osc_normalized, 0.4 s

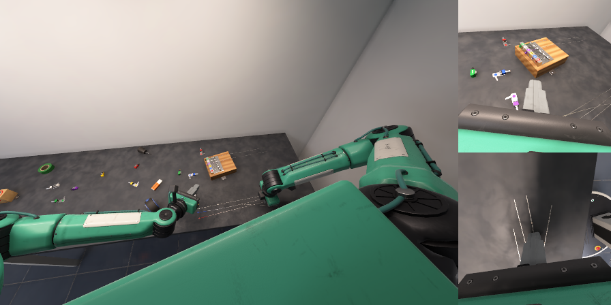R 315 -304 13, -1 -7 -100, -99 13 0, 0. L 460 -7 114, 65 -60 -47, -68 -73 0, 0. Base. Head -22 51. Camera 124 -29 749, 58 -23 -78, -38 -93 0

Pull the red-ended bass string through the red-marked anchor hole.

[0.035, 0.029, 0.177, 0.000, 0.000, 0.000, 1.00, 0.000, 0.000, 0.000, 0.000, 0.000, 0.000, 1.00, 0.000, 0.000, 0.000, 0.000, 0.000]
